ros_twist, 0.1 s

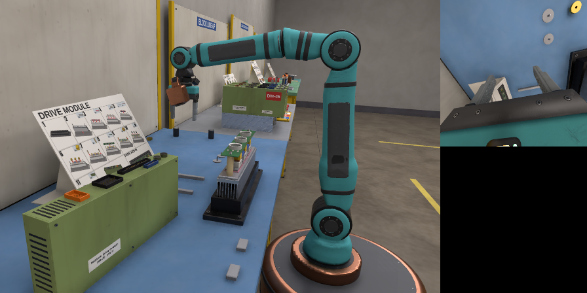R 656 -78 179, 0 1 -100, -100 8 0, 80. Camera 297 1130 433, 16 -95 -28, -98 -18 4

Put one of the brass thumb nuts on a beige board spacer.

twist: {linear: {x: 0.167, y: -0.171, z: -0.042}, angular: {x: 0.00, y: 0.00, z: 0.00}}
gripper: {position: 0.080}
